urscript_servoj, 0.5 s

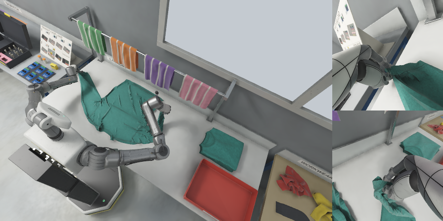R joints 50 53 -38 110 44 -106 119, 696 -313 229, 20 30 -93, 43 -88 -19, 0, tips 19 50 131, 27 62 136, 5 59 135, -11 55 132. L joints 29 64 -43 73 21 -55 83, 680 683 37, 12 16 -98, -63 -75 -20, 0, tips 20 -56 130, 29 -67 138, 6 -47 130, -11 -52 131. Torso joints 731. Base. Camera -33 -627 1461, 50 20 -84, 52 -85 11
servoj([0.8704, 0.9298, -0.6573, 1.9204, 0.7620, -1.8469, 2.0756]) # right
rq_move(255) # right
set_thumb([0.019, 0.050, 0.131]) # right
set_index([0.027, 0.062, 0.136]) # right
set_middle([0.005, 0.059, 0.135]) # right
set_ring([-0.011, 0.055, 0.132]) # right
servoj([0.5089, 1.1201, -0.7521, 1.2752, 0.3701, -0.9655, 1.4566]) # left
rq_move(255) # left
set_thumb([0.020, -0.056, 0.130]) # left
set_index([0.029, -0.067, 0.138]) # left
set_middle([0.006, -0.047, 0.130]) # left
set_ring([-0.011, -0.052, 0.131]) # left
set_torso([0.731])
set_base([0.000, 0.000, 0.0000])

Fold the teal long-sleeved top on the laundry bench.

servoj([1.0354, 0.8724, -0.8747, 1.9460, 0.8900, -1.8143, 2.4575]) # right
set_thumb([0.023, 0.082, 0.112]) # right
set_index([0.021, 0.037, 0.124]) # right
set_middle([0.005, 0.047, 0.129]) # right
servoj([0.5091, 1.1212, -0.7515, 1.2761, 0.3714, -0.9661, 1.4560]) # left
set_thumb([0.023, -0.085, 0.112]) # left
set_index([0.020, -0.034, 0.123]) # left
set_middle([0.005, -0.046, 0.129]) # left
